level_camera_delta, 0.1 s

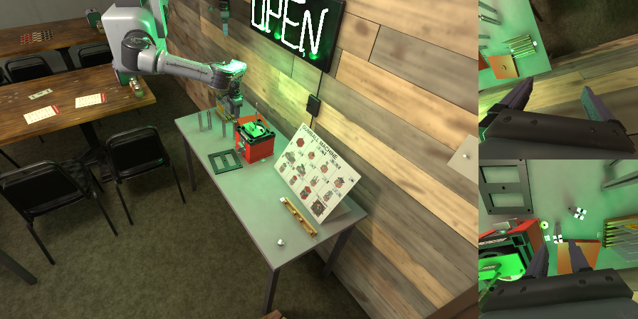R -26 936 1340, 0 100 0, -49 0 87, 40. L -89 642 1840, 0 100 0, -5 0 100, 94. Base. Camera 1854, 0 70 72, 100 0 0

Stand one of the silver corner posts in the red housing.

R500513500500499500500 L500500500 B500500500
